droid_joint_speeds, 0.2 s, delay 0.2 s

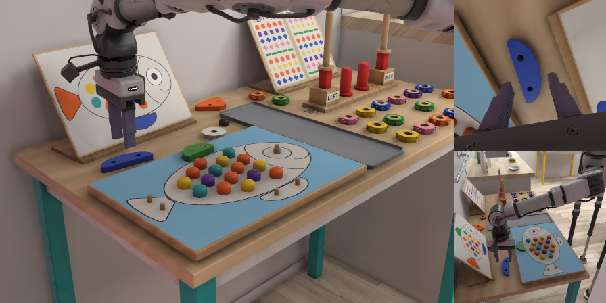R joints -41 101 111 73 73 74 -90, 856 79 824, 0 1 -100, 88 -47 0, 45. Torso joints 603. Base. Camera 254 837 1200, 41 -82 -40, -89 -45 -1

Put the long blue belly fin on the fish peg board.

[0.02, -0.12, 0.09, -0.02, 0.08, -0.12, -0.09, 0.59, 0.001, 0.000, 0.000, 0.00]
